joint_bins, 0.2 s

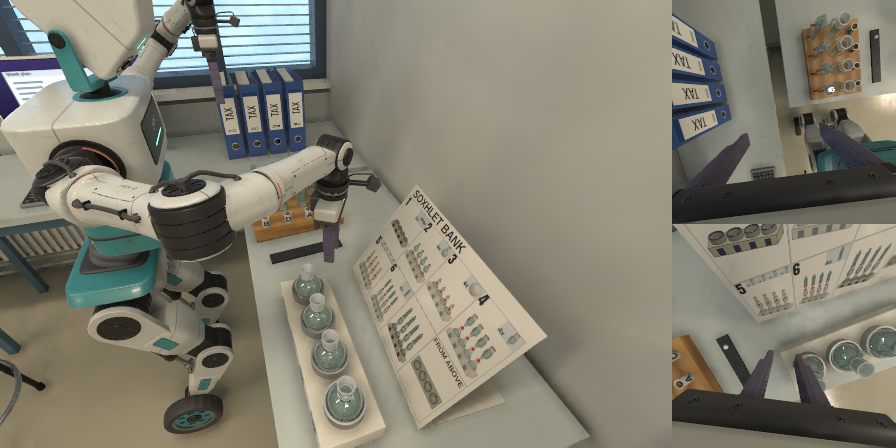R joints 108 50 -110 94 -79 84 71, 493 -285 139, 0 -1 -100, -50 -86 1, 38. L joints 137 67 -94 117 -53 115 -121, 300 299 352, 0 0 -100, 0 -100 0, 128. Torso joints 324. Base. Camera 322 -805 672, 25 73 -63, 95 -31 2

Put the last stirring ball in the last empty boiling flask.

118 105 130 118 127 120 141 77 128 128 128 128 128 128 128 255 128 128 128 128
